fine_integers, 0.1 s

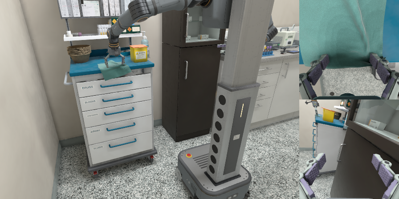R 477 -332 1024, 44 90 -7, 88 -41 26, 106. L 424 594 986, 24 0 -97, 0 -100 0, 100. Camera -858 805 1297, 86 -31 -41, -35 -94 -3
47682,-33188,102430,-15083,-12492,-16621,10595,42354,59426,98551,-31175,81,-3801,9980

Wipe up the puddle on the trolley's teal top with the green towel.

47713,-33068,102460,-15080,-12499,-16629,10597,43534,59575,100401,-31242,90,-3266,9899
